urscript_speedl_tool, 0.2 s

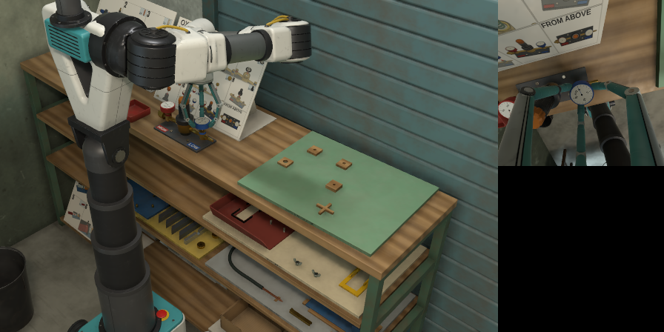R -143 1036 1662, -1 100 -4, 6 -4 -100, 44, tips 0 -27 199, 25 15 199, -25 14 199. Base. Camera 1971, 0 59 81, 100 -1 0

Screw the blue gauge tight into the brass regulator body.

speedl(in_tool([0.001, -0.001, 0.012, 0.00, 0.00, 0.00]), a=5)
rq_move(213)
set_thumb([0.000, 0.000, 0.000])
set_index([0.000, 0.000, 0.000])
set_middle([0.000, 0.000, 0.000])
set_base([0.000, 0.000, 0.00])
